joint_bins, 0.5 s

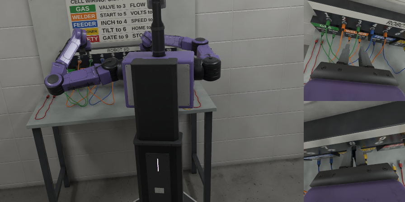R joints 97 -5 93 69 31 86 39, 615 160 1031, 68 18 -71, 26 -97 0, 14. L joints 113 119 101 131 54 96 -4, 388 503 1106, 69 17 -71, 24 -97 0, 30. Torso joints 700. Base. Camera -1446 -211 1628, 90 16 -41, 15 -99 -6

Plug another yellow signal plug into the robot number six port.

130 129 128 131 128 130 128 82 128 126 128 130 127 129 131 82 128 128 128 128
